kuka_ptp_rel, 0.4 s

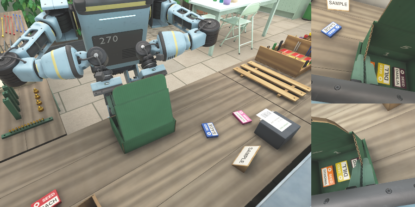R joints 94 40 -81 123 41 -88 80, 513 -137 155, 60 3 -80, 2 -100 -2, 2. L joints 104 24 -101 125 28 -99 109, 486 74 152, 77 8 -63, 12 -99 2, 2. Torso joints 445. Base. Camera 1037 -188 634, -69 29 -66, 39 92 0

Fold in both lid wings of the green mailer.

R: PTP_REL {A1 -6.39, A2 3.09, A3 -8.27, A4 7.01, A5 -26.48, A6 2.46, A7 6.80}
R: GRIP(15.9)
L: PTP_REL {A1 -3.08, A2 -3.54, A3 -13.06, A4 1.42, A5 -21.53, A6 -6.89, A7 7.20}
L: GRIP(0.2)
SET_torso({t1 -0.9})
